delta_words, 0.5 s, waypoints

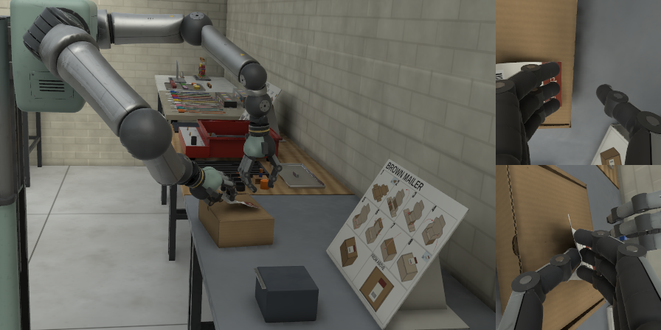R -37 493 1624, 51 48 71, 61 -79 10, 0, tips 0 -6 144, 23 5 146, 0 8 147, -23 4 145. L 63 474 1687, 9 100 3, 95 -10 29, 40, tips 0 29 146, 23 -28 147, 0 -28 147, -23 -28 147. Base. Camera 1415, 1 24 97, 100 -5 0

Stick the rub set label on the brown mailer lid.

R right 0t500506497i500499499m500489495r500500499 L right 2 down 48 near 24 tipaway 0 open 1t500500500i500500500m500500500r500500500 B500500500
